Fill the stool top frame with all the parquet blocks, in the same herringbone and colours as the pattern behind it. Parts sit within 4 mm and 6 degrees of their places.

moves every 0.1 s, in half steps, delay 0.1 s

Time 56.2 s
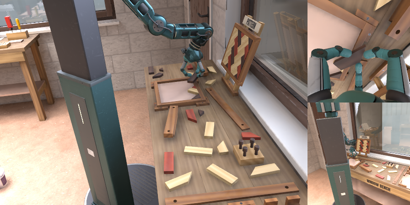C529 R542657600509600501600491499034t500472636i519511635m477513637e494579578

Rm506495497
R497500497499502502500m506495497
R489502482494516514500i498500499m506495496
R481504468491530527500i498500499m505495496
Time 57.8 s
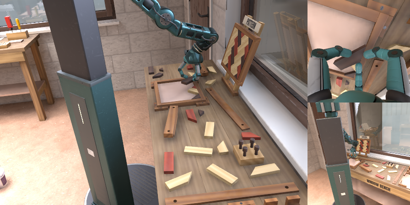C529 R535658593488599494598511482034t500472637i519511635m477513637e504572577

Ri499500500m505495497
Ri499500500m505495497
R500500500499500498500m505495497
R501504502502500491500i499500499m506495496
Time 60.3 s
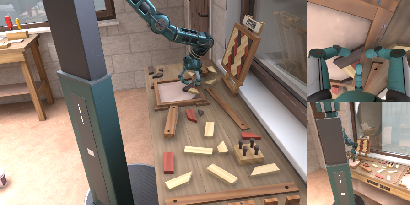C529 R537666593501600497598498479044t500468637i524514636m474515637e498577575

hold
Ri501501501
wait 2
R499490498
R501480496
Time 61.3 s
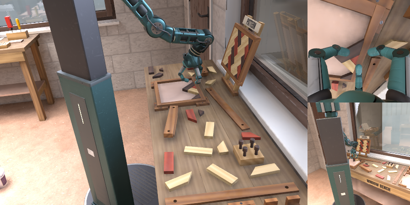C529 R538660590505600498598495482049t500467637i528516638m471517637e492581573

R530466413495456454500
R516464394485444463500
R501468384475436478500
R490474382471436492500
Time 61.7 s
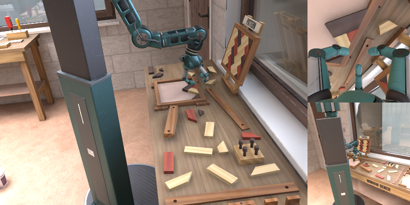C529 R545653574534594503594466511051t500466639i529517639m470517639e476589565

R480478383469438509500
R470480384470444521500
R460484387477452529500
R454486388483460536500
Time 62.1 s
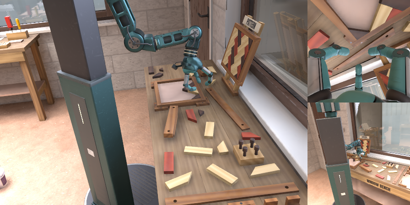C529 R540648549531595499579475556051t500466639i529517639m470517639e471590561

R450486389490466538500
R450490389498468536500
R460496387501462525500
R473500381499452513500
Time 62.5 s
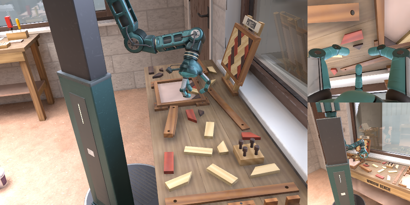C529 R529646526506600498565497576051t500466639i529517639m470517639e473590556

R478506377500446506500
R482510376499444502500
R485514378498446501500
R485516378498446499500
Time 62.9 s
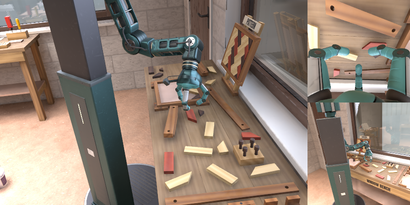C529 R524647501500600500534500594051t500466639i529517639m470517639e472589549

R487522379499446498500
R486530383499446498500
R489538393499452498500
R490542411498460499500
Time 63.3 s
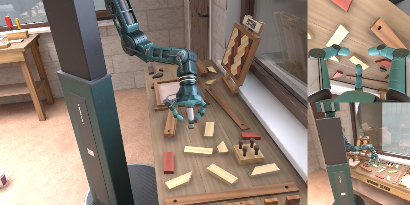C529 R520651476499600501495499600051t500466639i529517639m470517639e473587539

R495542437498472499500
R498540463499482498500
R502528485
R503518495
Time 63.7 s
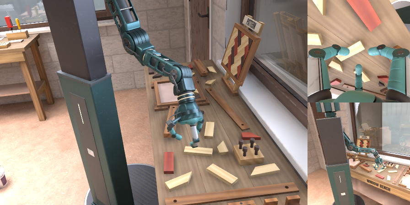C529 R518660462499600501474499597051t500466639i529517639m470517639e475582529

R502508499498500499500
hold
hold
hold
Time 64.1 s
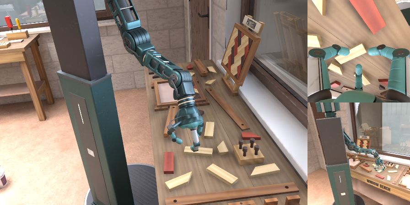C529 R518662462500600500473500596051t500466639i529517639m470517639e476582528

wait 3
R500508500
R500516500
R500524500
R499528498
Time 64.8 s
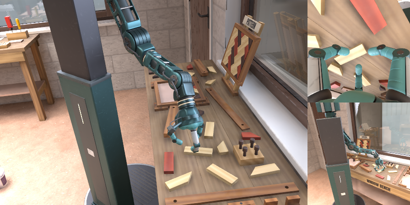C529 R519664462500600500473500596051t500466639i529517639m470517639e476581527

R500528500
R499520498
R500514500
R500506500
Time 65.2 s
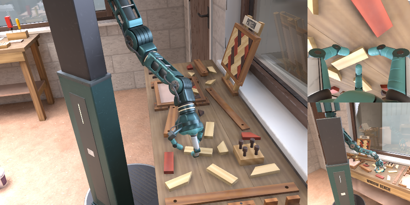C529 R519669462500600500473500596051t500466639i529517639m470517639e479579524

hold
hold
Rt500503498i498499498m503498498
Rt500506498i496497498m505497498
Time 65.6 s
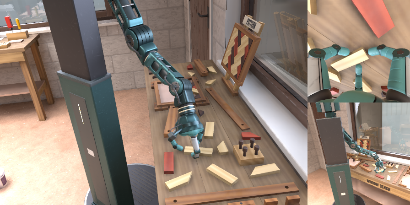C529 R519670462500600500473500596051t500466639i529517639m470517639e479578523

Rt500505498
Rt500502499i496498499
Ri495497500m505497500
Ri495497500
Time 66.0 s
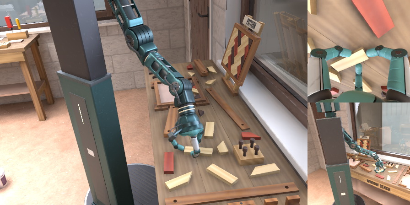C529 R519670462500600500473500596041t500471636i525514637m475514637e479578523

Rt500504500i495497500m505497500
Rt500505500i498499499m501500499
R500502500t500502499i498499498m503498498
Rt500503498i496498497m505497496
R500500500t500502498
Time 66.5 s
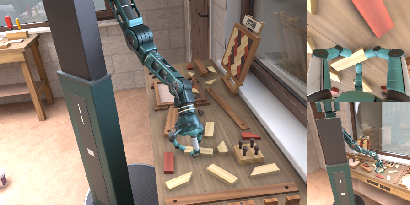C529 R519670461500600500473500596036t500472637i521512636m477513637e479578523

R500494500i497499499m505497497
R499484502
R498472507
R498460515500502500500i500500501
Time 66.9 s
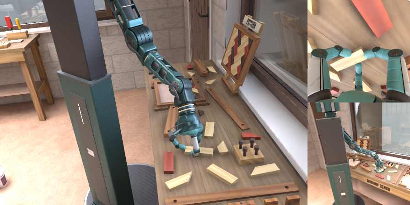C529 R519669462500600500473500596035t500471637i520511635m477513637e478579524

R495450533500506500500
R490442553500510500500
R484442575500514500500i498499499
R482448592502516499500
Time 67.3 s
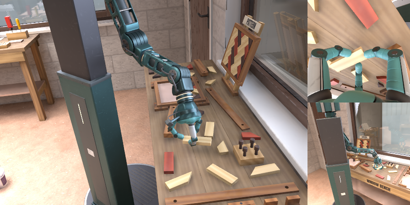C529 R517659468500600500477500597035t500471637i520511636m478513637e472586535

R480458605502518499500
R479466610501520502500
R479476612501520502500
R479484612502520501500
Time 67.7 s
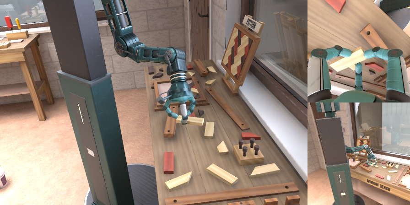C529 R513649489500600499489501599035t500471637i520511636m478513637e462591551

R478490614502520499500
R478494614502522499500
R478500616502522501500
R480504614502522501500
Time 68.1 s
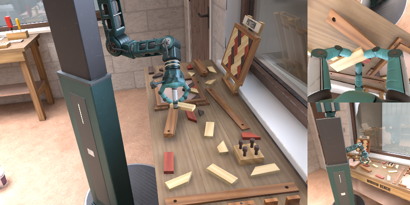C529 R509646512501600500503500600035t500471637i520511636m478513637e451593561

R479512612500520500500
R482518607500518500500
R484524592502516501500
R487530572502514501500
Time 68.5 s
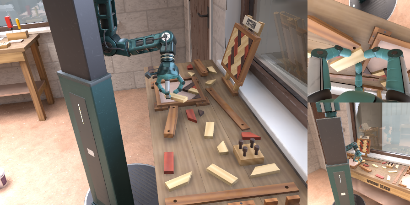C529 R504648535501600499518501598035t500471637i520511636m478513637e442593563

R492532546502510499500
R495530526
R499518511
hold
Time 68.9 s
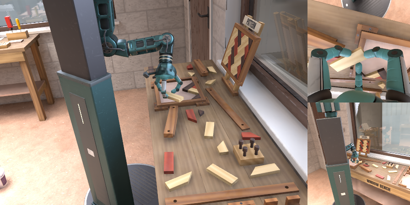C529 R502654546500600500525500597035t500471637i520511636m478513637e440592561

hold
Rt500504498m504497499
R500500500
B509500503
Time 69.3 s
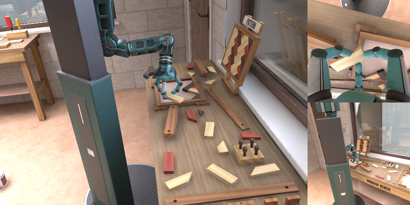C529 R502655547500600500525500597035t500471637i520511636m478513637e441593561

B524500507
B541500513
B551501516
B554501518
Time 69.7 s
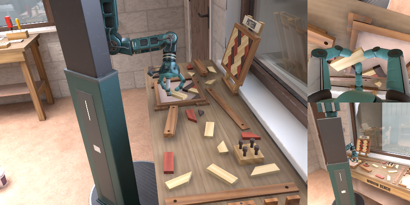C529 R509655556501600501522499597035t500471637i520511636m478513638e446592568

B551501515
B540500511
B524500507
hold
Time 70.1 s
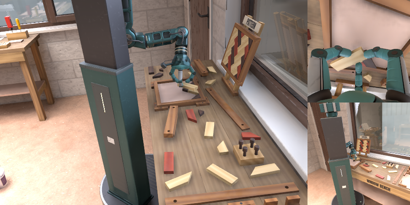C529 R522655576500600500518500598035t500471637i520511636m478513638e458593584

hold
hold
hold
hold
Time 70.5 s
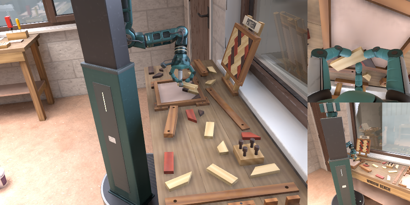C529 R521655575501600500518499598035t500471637i520511636m478513638e459593586

hold
hold
hold
hold
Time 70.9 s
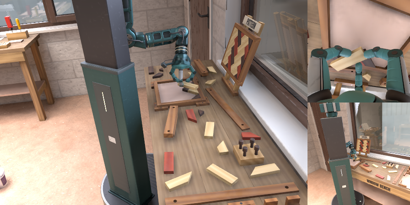C529 R522655576500600500518500598035t500471637i520511636m478513638e459593586

R499506498i499500500m504497497
R500512500
R500512500
R500510500
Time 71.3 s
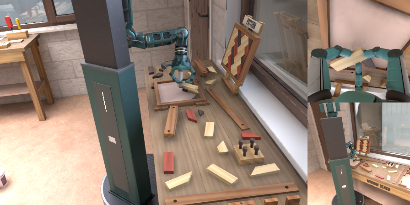C529 R522657575500600500518500598035t500471637i520511636m478513637e459593586

R499508498500502500500
hold
hold
hold
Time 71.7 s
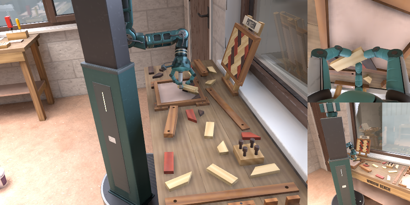C529 R522658575500600500519500598035t500471637i520511636m478513637e460593586

hold
hold
R500500500
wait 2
R501506502
R499512504502500499500
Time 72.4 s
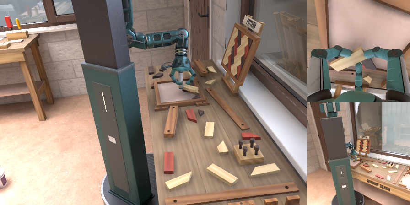C529 R522658575500600500519500598035t500471637i520511636m478513637e460593586

R499516504501500498500
R499518504501502498500
R499516502
R501512502502500499500
